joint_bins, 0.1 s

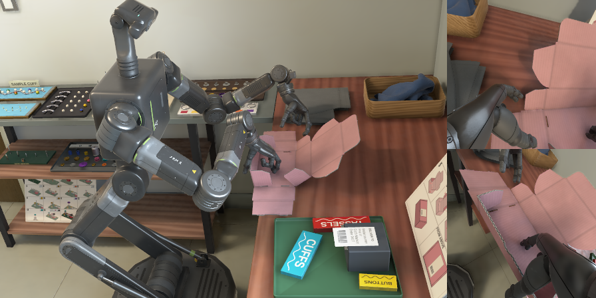R joints 60 14 -74 106 40 -91 54, 396 47 28, -19 -11 -98, 88 43 -22, 93, tips 15 -7 124, 24 102 126, 6 100 125, -10 40 66, -21 39 59. L joints 31 26 7 86 54 -98 34, 507 291 55, -22 -71 -66, -87 -15 46, 84, tips 15 2 125, 24 -96 125, 6 -96 125, -10 -41 66, -21 -39 59. Torso joints 271. Base. Camera 617 -1488 1083, -18 83 -52, 98 16 -10

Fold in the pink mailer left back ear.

128 128 128 128 128 128 128 253 128 128 128 128 128 128 128 128 128 128 128 128 128 128 128 127 125 126 133 126 127 133 222 128 128 128 128 128 128 128 128 128 128 128 128 128 128 128 128 128 128 128
